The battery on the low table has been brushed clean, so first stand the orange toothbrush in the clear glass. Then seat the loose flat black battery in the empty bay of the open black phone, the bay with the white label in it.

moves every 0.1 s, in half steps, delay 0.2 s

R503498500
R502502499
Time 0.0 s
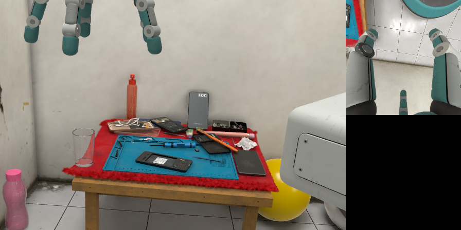C518 R475515385500600500427500432158t500410647i585472647m553573647r447573647l415472647e563410358

R502512499e500514500
R501526502e500530500
R501540502e500540500
R502548499e496542501
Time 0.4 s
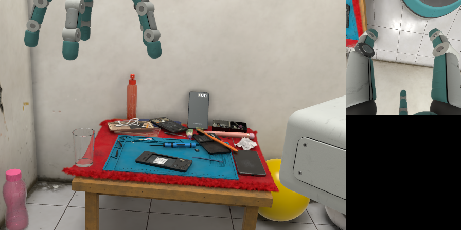C518 R475518385500600500427500432158t500410647i585472647m553573647r447573647l415472647e563411358

R502548499e497542500
R503542500e500542500
R503540500e500542500
R503540500e500542500
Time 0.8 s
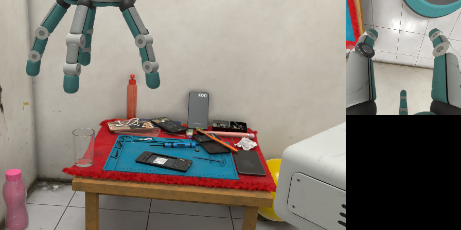C518 R475528385500600500427500432158t500410647i585472647m553573647r447573647l415472647e562420359

R500538500e500542500
R500536500e500542500
R500538500e500542500
R503540500e500542500
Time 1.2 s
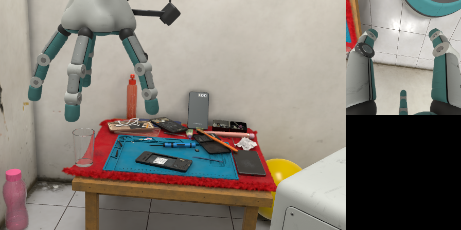C518 R475537385500600500427500432158t500410647i585472647m553573647r447573647l415472647e562429359

R503540500e500542500
R503536500e502542499
R500528500e504542499
R500516500e504528499
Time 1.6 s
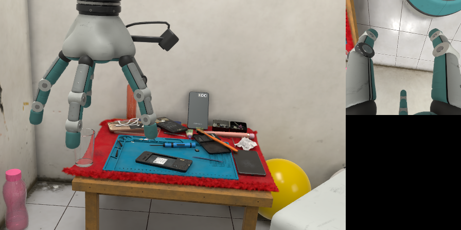C518 R475546385500600500427500432158t500410647i585472647m553573647r447573647l415472647e563438359

hold
hold
hold
hold
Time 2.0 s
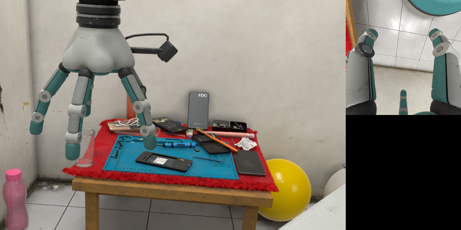C518 R475549385500600500427500432158t500410647i585472647m553573647r447573647l415472647e563444358

hold
R506502511t500503500i497501500m498498500r502498500l503501500
R510504522t500506500i494502500m496495500r504495500l506502500
R516508539t500509500i491503500m495492500r505492500l509503500
R523512554503502500500t500511500i490503500m494491500r506491500l510503500
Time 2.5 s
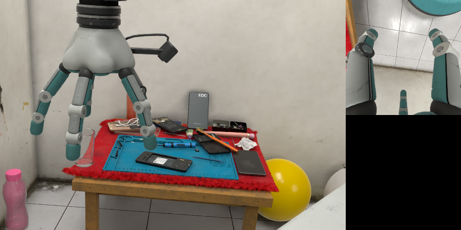C518 R475549386500600500427500432158t500411647i585472647m552572647r448572647l415472647e563444358

R529516571t500509500i490503500m494491500r506491500l510503500
R532518582504502502500t500507500i490503500m494491500r506491500l510503500
R533520586t500505500i490503500m494491500r506491500l510503500
R533520586t500505500i490504500m493491500r507491500l510504500
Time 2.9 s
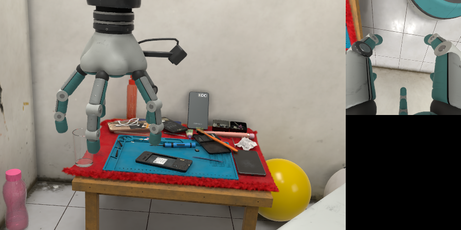C518 R480552397500600501426501433138t500423647i573476647m545562647r455562647l427476647e563444361

R533520586504502499500t500506500i490504500m493491500r507491500l510504500
R535520585t500507500i490504500m493491500r507491500l510504500
R533518586506502501500t500508500i489503500m493491500r507491500l511503500
R533518586t500509500i489503500m493491500r507491500l511503500
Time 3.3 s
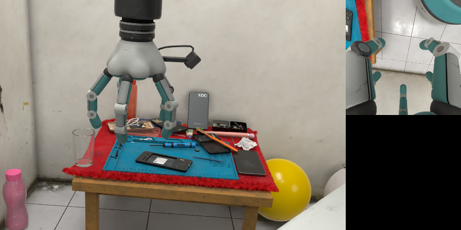C518 R487557416500600502425501433116t500430647i561480647m538552647r462551647l439480647e562445366

R534518583504500502500t500509500i489503500m493491500r507491500l511503500
R534520583504500502500t500509500i489504500m493490500r507490500l511504500
R533518586504502499500t500509500i489504500m493490500r507490500l511504500
R533520586504502499500t500510500i489504500m496494500r504494500l511504500
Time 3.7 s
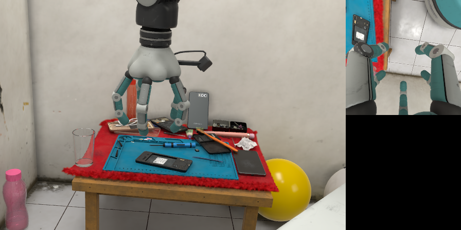C518 R494561434499600505425503434092t500440647i549484647m530541647r470541647l451484647e560447373

R533520586504502502500t500510500i494502500m497495500r503495500l506502500
R535518585504502502500t500511500i495501500m498497500r502497500l505501500
R534518583t500511500
R532520585504502499500t500506498i491503497m494492497r506492497l509503497
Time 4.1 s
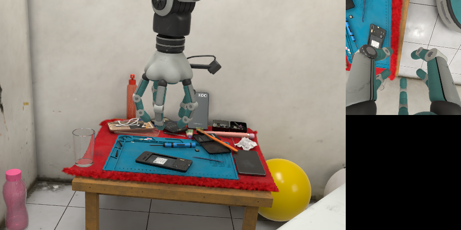C518 R501566453499600507424504435070t500452647i537488647m524532647r476532647l463488647e558451383

R533520586t500502500i499500500m499499500r501499500l501500500
R533520586506502501500t500501500m499500500r501500500
R532518585t500502501i504499501m502503501r498503501l496499501
R532518585t500502500
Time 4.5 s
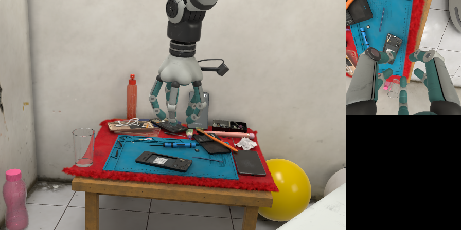C518 R508571472499600509423505436054t500461646i531490646m520527646r480527646l469490646e557456393

R534520583504502502500
R534520583506502501500
R533518586
R533520586503502500500
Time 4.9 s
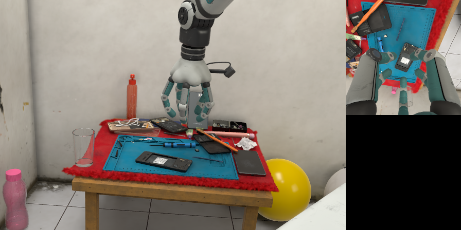C518 R515575490499599511423506437058t500463647i535489647m521530647r479530647l465489647e557463404

R532520585504502502500
R532518585506502501500
R532518585
R532520585
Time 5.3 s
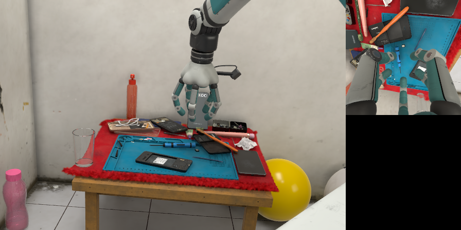C518 R522580509498599513422507438058t500463647i535489647m522530647r478530647l465489647e558474416

R534520583504502502500
R532518582506502501500
R529516574
R523514564503500500500
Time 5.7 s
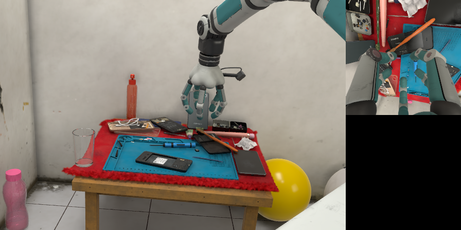C518 R529584528498599514421508439058t500463647i535489647m522530647r478530647l465489647e560489427

R516508546504502502500
R510504528
R506500513
hold
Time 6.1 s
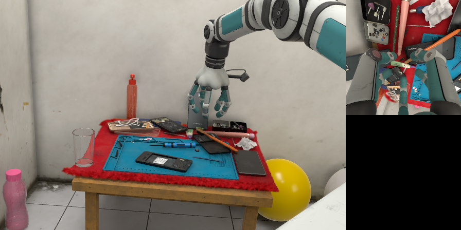C518 R535588541498599516421508440058t500463647i535489647m522530647r478530647l465489647e562506435

hold
hold
hold
hold
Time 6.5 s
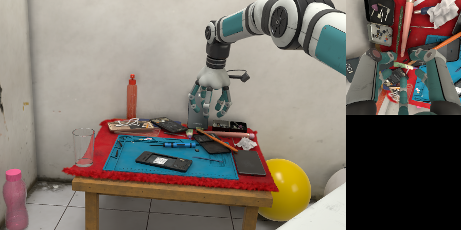C518 R535588543498599517421509440058t500463647i535489647m522530647r478530647l465489647e562509435

R500496497
R500494497
hold
hold
hold
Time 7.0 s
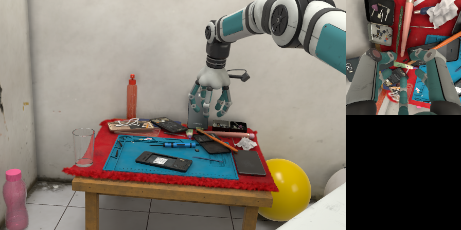C518 R535588543498599517421509440058t500463647i535489647m522530647r478530647l465489647e562509435

R499506496499498498500t500504500i496501500m498497500r502497500l504501500
R497516490496498498500t500505500i495502500m497496500r503496500l505502500
R493530485493498498500t500505500m497496500r503496500
R492540481492498496500t500505500i495502500m497496500r503496500l505502500
R491548479490498498500t500501499i498501499m499498499r501498499l502501499
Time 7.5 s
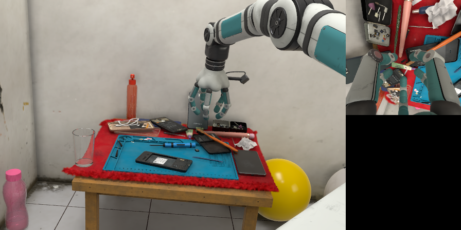C518 R535590542499599515421508439051t500467647i532490647m520527647r480527647l468490647e562510435

R493546482493498498500t500505498i493502497m496494497r504494497l507502497
R496540488496498498500t500502500i498501500m499498500r501498500l502501500
R497530493497498500500t500503499i496501499m498497499r502497499l504501499
R499518496t500505498i492502497m495494497r505494497l508502497
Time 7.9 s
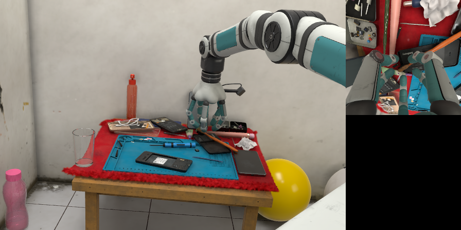C518 R533601538501600509422506437041t500471645i527492645m517523645r483523645l473492645e560516436

R500510497t500499501i501499501m501501501r499501501l499499501
R500502500t500501500i498501499m498498499r502498499l502501499
Rt500497502i505499503m503504503r497504503l495499503
hold
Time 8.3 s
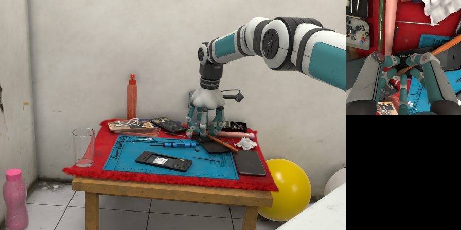C518 R533605537501600508423506437035t500474645i523492645m515520645r485520645l477492645e560520437

R502496499t500499501i502499502m501502502r499502502l498499502
Rt500504500i497501500m498498500r502497500l503501500
Ri495501500m497496500r503496500l505501500
Rt500505500r503496500l505502500
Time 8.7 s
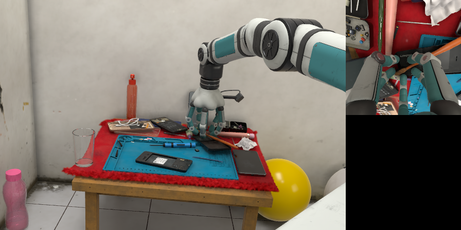C518 R533605538501600508423506437040t500472647i526492647m516522647r484523647l474492647e560520437

Rt500504500i495501500m498496500r503496500l505501500
Rt500504500i495502500m498496500r503496500l505502500
Rt500504500i495502500m497496500r503495500l506502500
Rt500504500i495502500m497496500r500500499l506502500
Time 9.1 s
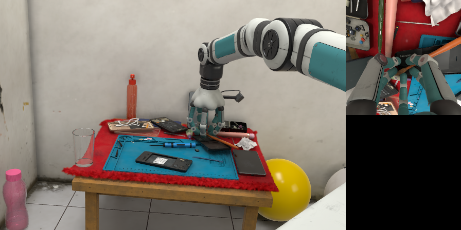C518 R533605538501600508423506437029t500478646i521493647m513518646r487518647l479493647e560520437

Rt500504500i495502500m497496500r499500499l506502499
Rt500504500i495502500m497496500l507503499
Rt500504500i494502499m500499500l507503499
Rt500504500i493502499m500500499l507503499
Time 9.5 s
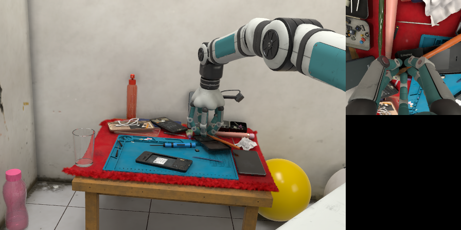C518 R533605538501600508423506437022t500483646i516495647m510514647r488518647l484494648e560520437

Rt500505500i493503499l507504498
Rt500505500i494503499l508504498
Rt500505500i492503501l509504501
Rt500506500i492503501l509504501
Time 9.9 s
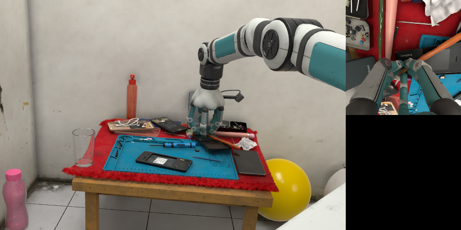C518 R533605538501600508423506437020t500487647i511496648m510515647r488519647l488495648e560520437

Rt500507499
Rt500504498i492502497m499497499r501497499l509504496
Rt500505496i490502494m497494497r503494498l512504494
Rt500505496i491502494
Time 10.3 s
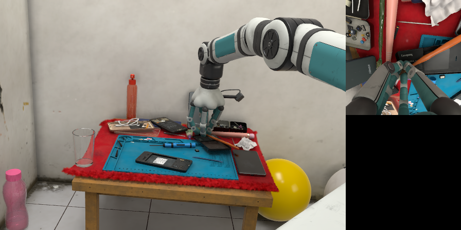C518 R533604538501600508423506437020t500490649i508498651m510517647r487520647l490496652e560520437

hold
Rl511504494
Rt500504497i492503495
Rl510505494
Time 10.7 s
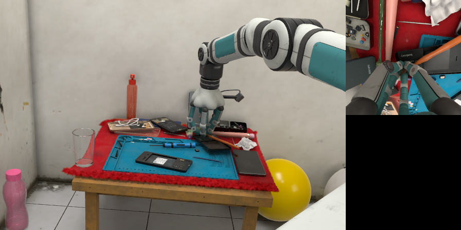C518 R533605538501600508423506437018t500490647i508498650m510516647r489519647l491496651e560520437

Rl510505495
Ri492503496
hold
hold
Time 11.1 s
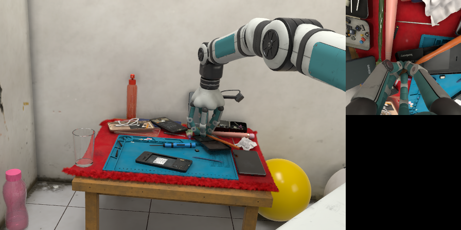C518 R533605538501600508423506437018t500490647i508498649m510516647r489519647l491497651e560520437

Rt500504498
Ri493503496l509505495
hold
R502494499
R502486499
R500474500t500503498
